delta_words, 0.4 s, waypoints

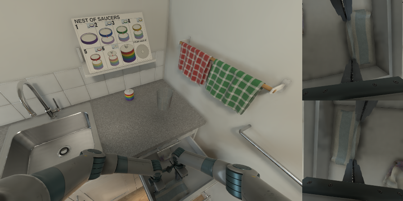R 181 1014 328, 7 99 -14, -45 15 88, 3. L 39 1014 257, 7 99 -13, 46 -15 -88, 3. Base. Head 10 42. Camera 1671, 0 67 74, 100 0 0

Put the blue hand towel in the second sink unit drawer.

R left 8 down 18 away 15 tipnear 1 tipright 1 close 3 L left 8 down 18 away 15 tipnear 1 tipright 1 close 3 B500500500 E499500
